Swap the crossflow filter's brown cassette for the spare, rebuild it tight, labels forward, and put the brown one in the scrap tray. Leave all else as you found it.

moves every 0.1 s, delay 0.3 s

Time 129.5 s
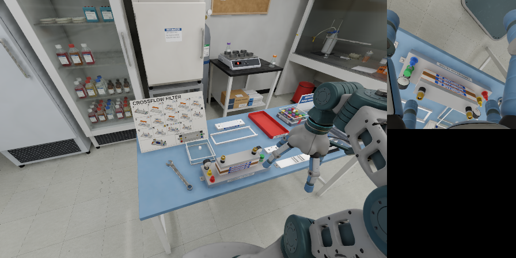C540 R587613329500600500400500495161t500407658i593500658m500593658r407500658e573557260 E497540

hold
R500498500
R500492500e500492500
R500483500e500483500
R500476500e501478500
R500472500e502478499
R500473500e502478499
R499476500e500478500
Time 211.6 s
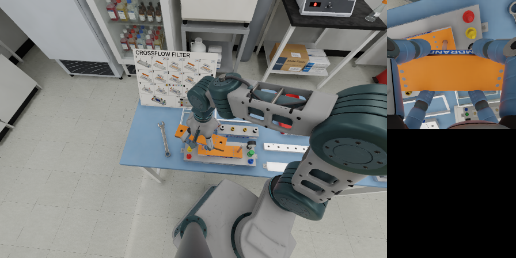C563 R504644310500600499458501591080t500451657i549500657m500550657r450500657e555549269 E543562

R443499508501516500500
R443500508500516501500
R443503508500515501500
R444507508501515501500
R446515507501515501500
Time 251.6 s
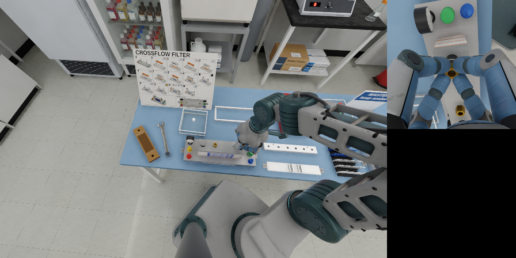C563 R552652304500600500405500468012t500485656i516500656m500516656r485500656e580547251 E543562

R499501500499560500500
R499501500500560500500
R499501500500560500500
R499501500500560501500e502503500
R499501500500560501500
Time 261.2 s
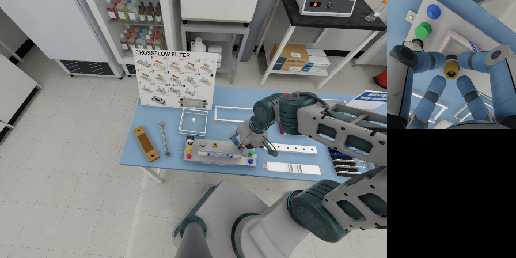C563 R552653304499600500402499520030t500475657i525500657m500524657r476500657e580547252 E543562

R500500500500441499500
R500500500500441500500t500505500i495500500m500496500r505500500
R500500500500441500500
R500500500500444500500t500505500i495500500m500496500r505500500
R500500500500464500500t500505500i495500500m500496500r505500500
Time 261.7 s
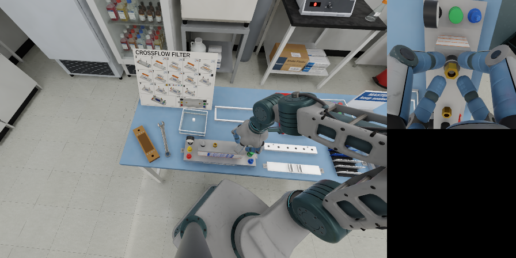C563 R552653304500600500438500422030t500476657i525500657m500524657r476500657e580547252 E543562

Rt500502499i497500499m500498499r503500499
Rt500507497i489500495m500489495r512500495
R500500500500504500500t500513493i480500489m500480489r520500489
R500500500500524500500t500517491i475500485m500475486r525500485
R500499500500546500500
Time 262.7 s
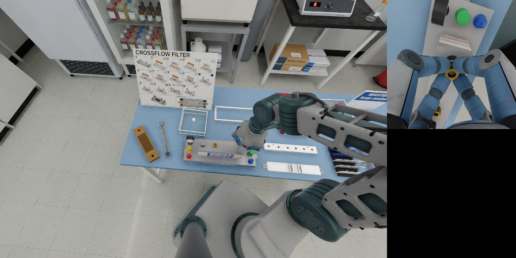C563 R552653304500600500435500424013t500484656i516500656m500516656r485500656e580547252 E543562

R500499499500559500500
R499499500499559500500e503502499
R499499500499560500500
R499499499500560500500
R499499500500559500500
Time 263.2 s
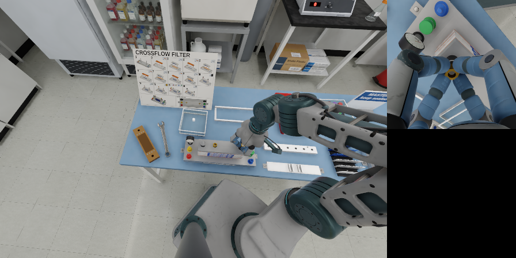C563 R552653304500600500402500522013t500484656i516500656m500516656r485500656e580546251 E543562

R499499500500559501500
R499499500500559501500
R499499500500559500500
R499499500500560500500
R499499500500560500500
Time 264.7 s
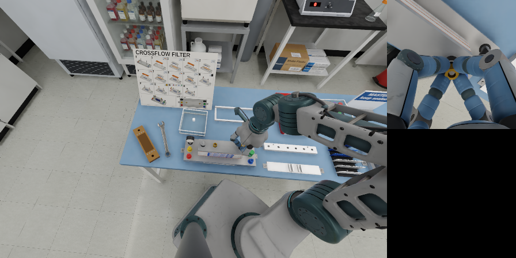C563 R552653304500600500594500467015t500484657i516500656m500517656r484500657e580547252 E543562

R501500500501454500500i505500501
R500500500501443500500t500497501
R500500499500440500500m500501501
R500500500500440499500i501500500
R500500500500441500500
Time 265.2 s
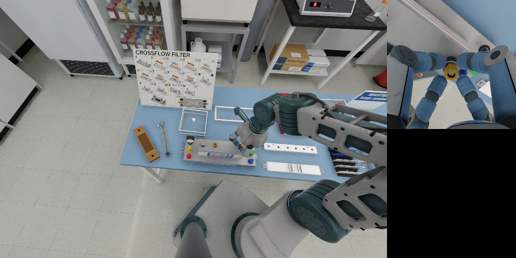C563 R552653304499600500599501489029t500477657i523500657m500524657r477500657e580547252 E543562

R500500500500441500500
R501500500500441500500
R500500500500440500500r499500501
R500500500500440500500
R500500500500441500500
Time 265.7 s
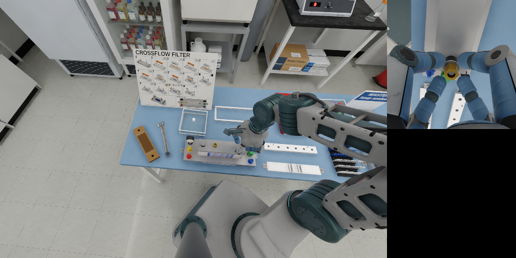C563 R552653304500600500556500583030t500476658i524500657m500525658r476500657e580547252 E543562

R500500500500441500500
R500500500500440500500
R500500500501440500500
R500500500501441500500
R500500499500441499500
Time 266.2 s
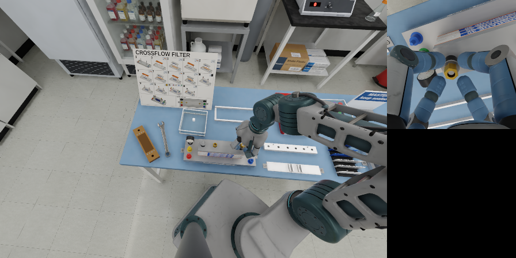C563 R552653304500600500452500588030t500476658i524500657m500525658r475500658e580547252 E543562

R500500500500441499500
R500500500500441500500
R500499500500441500500
R500499500500441500500
R500500500501440500500
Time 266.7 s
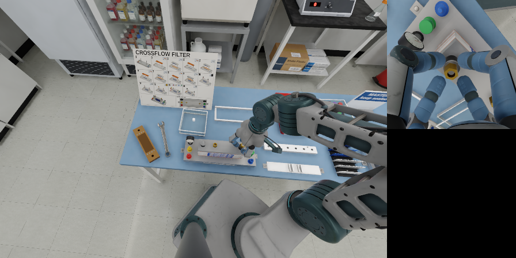C563 R552653304500600500400500498030t500476658i524500657m500525658r475500658e580547252 E543562

R500500500501440500500
R500500500500441500500
R500500500500445500500
R500500500500465500500
R500500499500487500500
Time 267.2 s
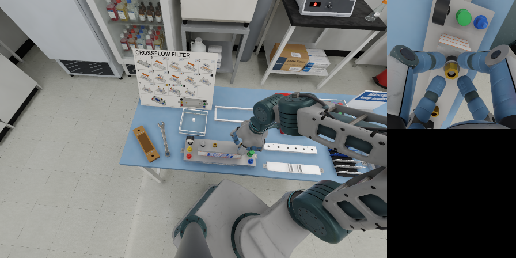C563 R552653304500600500456500410030t500476658i524500657m500525658r475500658e580547252 E543562

R500500500
R500500500500500500500
hold
Rt500505500i495500500m500494500r506500500
Ri490500500
Rt500505500i493500501m500494500r506500500
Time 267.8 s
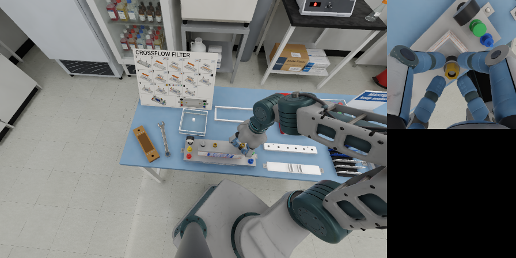C563 R552653304500600500497500400030t500476658i524500657m500525658r475500658e580547252 E543562

Rt500505500i495500500m500494500r506500500
Ri499500500m500497500r503500500
Rt500508496i486500493m500487493r513500493
Rt500516490i474500484m500475484r524500484
Rt500518488i471500481m500471481r527500482
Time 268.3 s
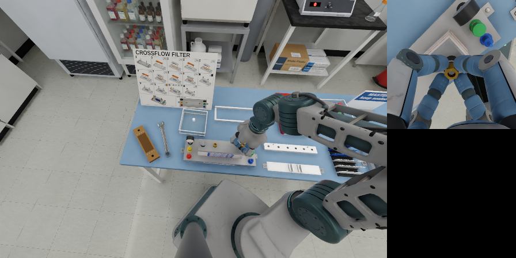C563 R552653304500600500497500400017t500482658i517500658m500518658r482500658e580547252 E543562

R500499500500504500500t500517490i473500482m500473482r525500484
R500499500500522500500t500519488i469500478m500470478r528500480
R500499500500542500500t500520487i468500477m500468477r530500479
R500499500500552500500t500522486i466500475m500466475r532500477
R500499500500554500500t500525484i462500470m500462471r536500472
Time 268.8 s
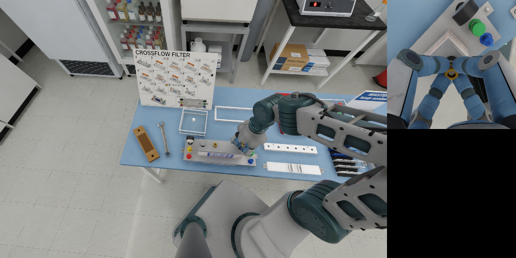C563 R552654304500600499491499400013t500484656i515500657m500516657r485500656e580547252 E543562

R500499500500554500500t500527482i459500466m500459466r539500468
R500499500500554500500t500528480i457500463m500458463r541500465
R500499500500554500500
R500499500500554500500
R500499500500554500500e502503499
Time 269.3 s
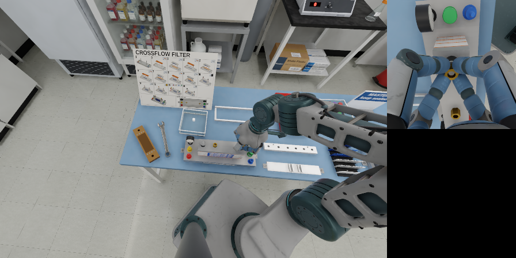C563 R552654304499600500414499449013t500484656i515500657m500515656r486500656e580547252 E543562

R500499500500554500500
R500499500500554500500
R500499500499554500500
R500499500500554500500
R500499500500554500500
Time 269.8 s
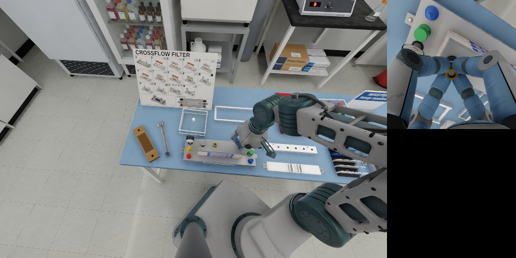C563 R552654304500600500410499544012t500484655i515500657m500515656r486500656e580547252 E543562

R499499500500554500500
R499499500500554500500
R499499500500554500500
R499499500500553500500
R499499500500548500500
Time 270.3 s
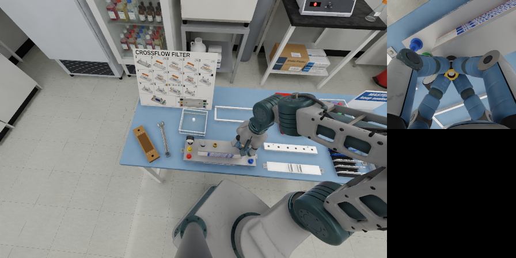C563 R552654304500600500488500599012t500484656i515500657m500515656r486500656e580547252 E543562

R499499500500544501500
R499499500500541501500
R499499500500540500500
R499499500499541500500
R499499500500541501500
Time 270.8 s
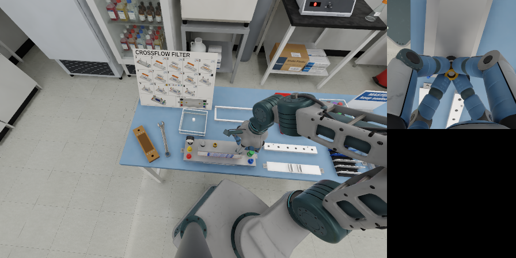C563 R552654304500600500570500572013t500484656i515500656m500516656r486500656e580547252 E543562

R499499500500541500500t500528481m501457463r540500466
R499499500500541500500
R499500500500541500500
R500500500500538501500t500521487i465500474m501465474r532500477
R500499500500525501500t500507496i487500493m500487493r512500493
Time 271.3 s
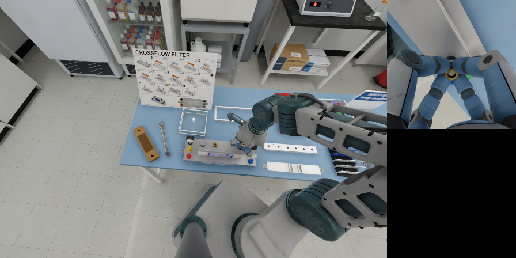C563 R552654304500600500600500506013t500484656i515500656m500516656r486500656e580547252 E543562

R500500500500510500500t500498500i501500500m500501500r499500500
R500500500t500496500i503500500m500504500r498500500
Rt500494501i505500500m500505500r496500500
Rt500487501i513500500m500512500r488500500
Rt500490502i513500500r486500500
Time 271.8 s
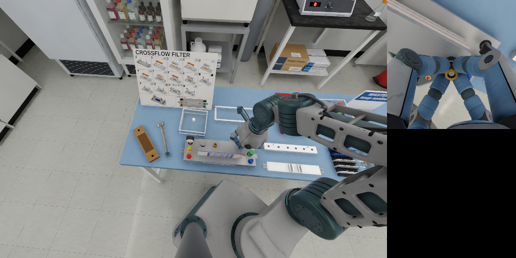C563 R552654304500600500593500464015t500483655i517500657m500517657r483500657e580546252 E543562

Ri508500500r491500500
hold
hold
hold
hold
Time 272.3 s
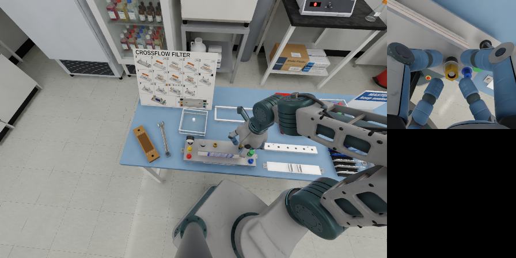C563 R552654304500600500593500463040t500471657i529500657m500529657r470500657e580546252 E543562

R500487500m500500501r500500501
R499476500500497500500t500502500i498500501m500498501r502500501
R495479500500479500500t500507498i491500497m500491497r508500497
R490490501500460500500t500501500i498500500m500498500r502500500
R487497502500449500500
R487499501500446500500
R487500501500445500500
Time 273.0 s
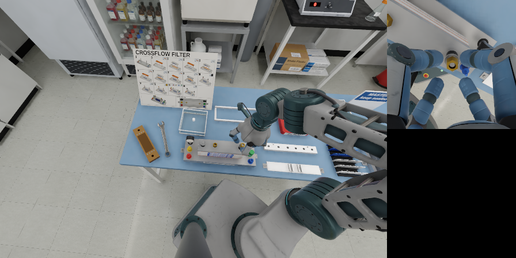C563 R551647304500600500597500475035t500473657i527500657m500527657r472500657e581546249 E543562

R487500501500444500500
R487500501500444500500
R487500501500445500500
R487500501500445500500
R487500501500444500500
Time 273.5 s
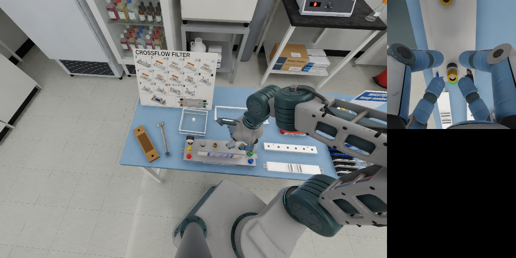C563 R545646305500600500574500567036t500472657i527500657m500527657r473500657e579546251 E543562

R487500501500444500500
R487500501501445500500
R486500501501445500500
R487500501500445500500
R487500501500445500500
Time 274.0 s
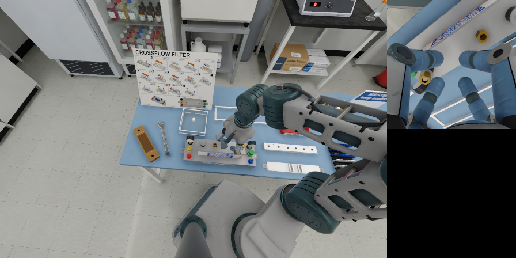C563 R538646305500600500482500598036t500472657i527500657m500527657r473500657e576546255 E543562

R487500502500445500500
R487500501500444500500
R487500501500444500500
R487499501501445500500
R488499501501449500500
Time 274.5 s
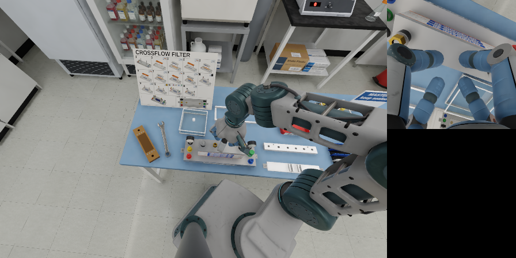C563 R531646306500600500407500536036t500472657i527500657m500527657r473500657e572547258 E543562

R490500501500459500500
R493501501500471500500
R497500500500485500500
R499499500500495500500
hold
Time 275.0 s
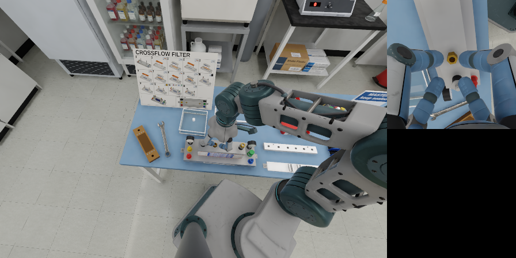C563 R524646307500600500415500447036t500472657i527500657m500527657r473500657e569547261 E543562

R500500500
hold
hold
hold
R501510500
R501519499501501500500
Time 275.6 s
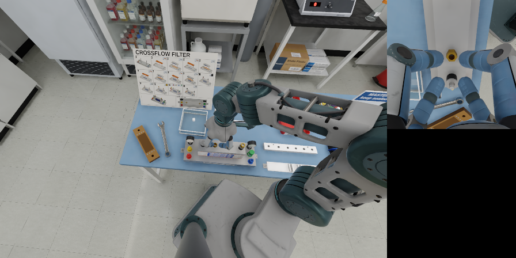C563 R523646307500600500423500436036t500472657i527500657m500527657r473500657e568547261 E543562

R501521500
R500518500500501500500e496505506
R500516500e496505506
R501513499e495504503
R500508499
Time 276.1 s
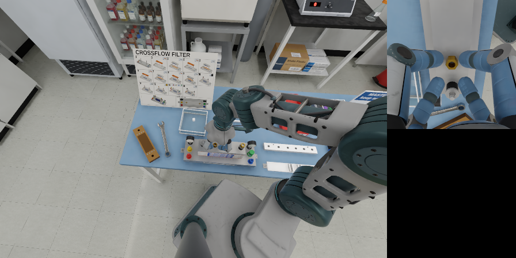C563 R524653307500600500423500436036t500472657i527500657m500527657r473500657e566548263 E543562

hold
hold
Rt500506500i495500500m500494500r506500500
Rt500503499i498500499m500498499r502500499
Rt500507497i489500496m500489496r511500496
Rt500505500i496500500m500495500r505500500
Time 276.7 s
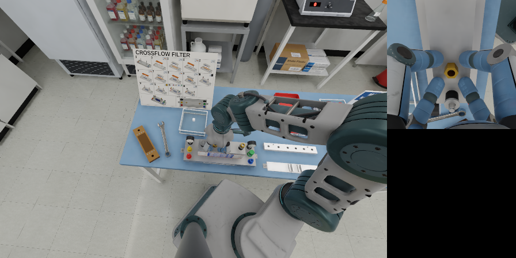C563 R523658307500600500422500437036t500472657i527500657m500527657r473500657e564550265 E543562

Rt500502501i498500501m500497501r502500501
Rt500501502i500500502m500499502r501500502
Rt500504501i498500501m500497501r503500501
Rt500504500i496500500
Rt500506498i492500497m500492497r508500497
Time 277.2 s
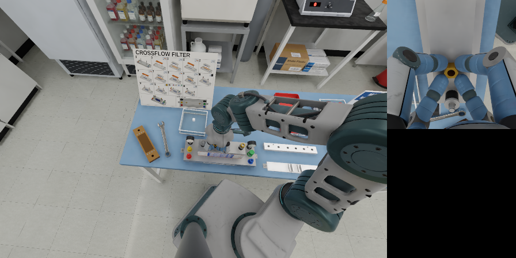C563 R523658307500600500422500437021t500480657i520500657m500519657r480500657e564550265 E543562

Rt500510494i485500492m500484491r516500491
Rr515500492
Rt500508496i488500494m500486493r513500493
Rt500511494i483500491m500481489r518500490
Rt500512493i481500489m500479487r520500488
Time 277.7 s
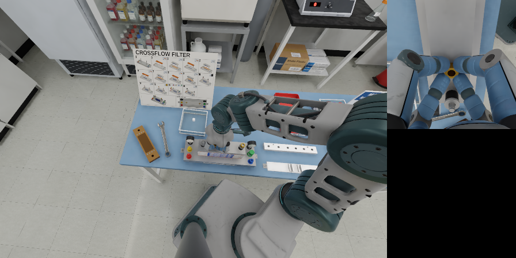C563 R523658307500600500422500437013t500484656i516500656m500516657r484500657e564550265 E543562

hold
R500498500i481500489r520500488
R500488500
R499477500500498500500
R496474501500488500500
R491479501500476500500t500513493i479500488m500478486r521500487
